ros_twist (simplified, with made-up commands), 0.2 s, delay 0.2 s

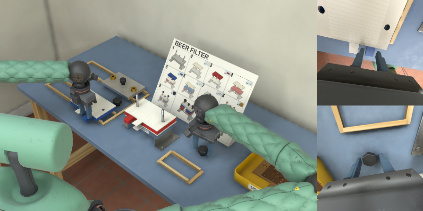R 641 -319 28, 0 0 -100, 31 95 0, 52. L 675 188 51, 0 0 -100, -42 -91 0, 34. Camera -460 -528 1145, 73 26 -63, 32 -95 -1

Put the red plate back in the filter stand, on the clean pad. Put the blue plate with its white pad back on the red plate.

right_twist: {linear: {x: 0.000, y: 0.001, z: 0.000}, angular: {x: 0.00, y: 0.00, z: 0.00}}
right_gripper: {position: 0.052}
left_twist: {linear: {x: 0.001, y: -0.003, z: -0.015}, angular: {x: 0.00, y: 0.00, z: 0.00}}
left_gripper: {position: 0.034}
